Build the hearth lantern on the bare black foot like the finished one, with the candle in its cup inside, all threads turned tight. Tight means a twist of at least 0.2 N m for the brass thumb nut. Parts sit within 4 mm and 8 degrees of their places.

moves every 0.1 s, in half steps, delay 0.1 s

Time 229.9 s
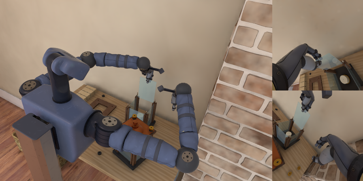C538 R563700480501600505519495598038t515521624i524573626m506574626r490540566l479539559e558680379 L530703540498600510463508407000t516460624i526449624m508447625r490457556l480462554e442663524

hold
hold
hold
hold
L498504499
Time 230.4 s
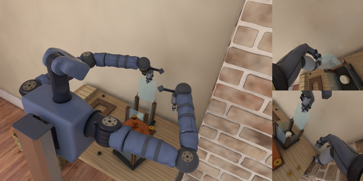C538 R563700480501600505519495598038t515521624i524573626m506574626r490540566l479539559e558680379 L531703540498600510463508407000t516460624i526449624m508447625r490457556l480462554e442663523

L500510500
L500518500
L500524500
L500536500499500502500
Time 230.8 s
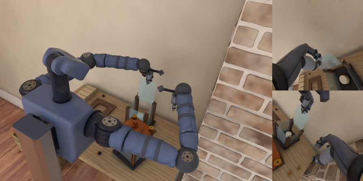C538 R563700480501600505519495598038t515521624i524573626m506574626r490540566l479539559e558680379 L531707540498599510463508407000t516460624i526449624m508447625r490457556l480462554e442665524

L499546502e502520504
L500556500e499520504
L500564500e501540506
L498568499e500556507
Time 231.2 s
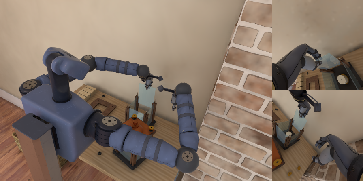C538 R563700480501600505519495598038t515521624i524573626m506574626r490540566l479539559e558680378 L531720540497600509463508407000t516460624i526449624m508447625r490457556l480462554e442672525

L498568499
L500566500
L500566500e501554498
L498562499
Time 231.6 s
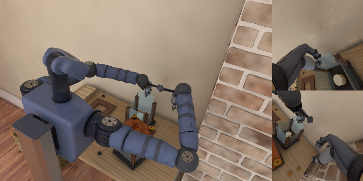C538 R563700480501600505519495598038t515521624i524573626m506574626r490540566l479539559e558680378 L531733540497600509463508407000t516460624i526449624m508447625r490457556l480462554e443680525

L498556499
L500540500
L498526499
L498514499
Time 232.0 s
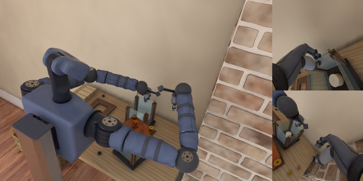C538 R563700480501600505519495598038t515521624i524573626m506574626r490540566l479539559e558680379 L531744540497600509463508407000t516460624i526449624m508447625r490457556l480462554e443690525

L499508502
L499504502
hold
hold
hold
